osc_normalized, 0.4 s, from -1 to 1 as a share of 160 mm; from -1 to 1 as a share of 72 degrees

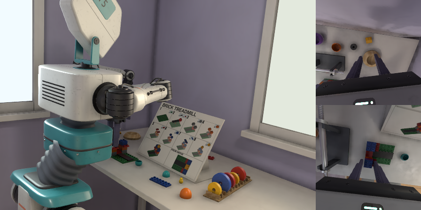R 335 152 69, 0 0 -100, -5 -100 0, 41. L 600 382 114, 0 0 -100, 97 22 0, 46. Base. Camera -641 -1097 584, 70 69 -19, 71 -70 7

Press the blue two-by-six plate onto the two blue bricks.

[-0.020, -0.280, 0.214, 0.001, 0.002, -0.153, 0.27, 0.000, 0.000, 0.000, 0.000, 0.000, 0.000, 0.28, 0.000, 0.000, 0.000]
